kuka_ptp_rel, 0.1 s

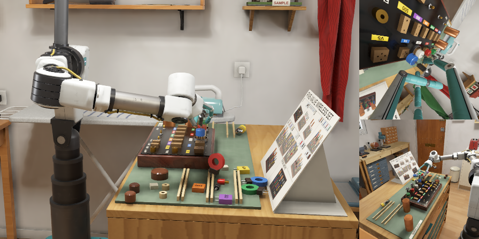R joints 96 77 -103 94 -33 61 97, 548 -227 145, 15 82 -55, 11 54 84, 53, tips 0 53 155, 21 7 205, -22 8 205. Torso joints 312. Base. Camera 619 -1799 527, -9 97 -23, 100 9 1

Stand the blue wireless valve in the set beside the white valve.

PTP_REL {A1 0.19, A2 -0.17, A3 -0.05, A4 -0.15, A5 -0.51, A6 0.33, A7 0.26}
GRIP(38.3)
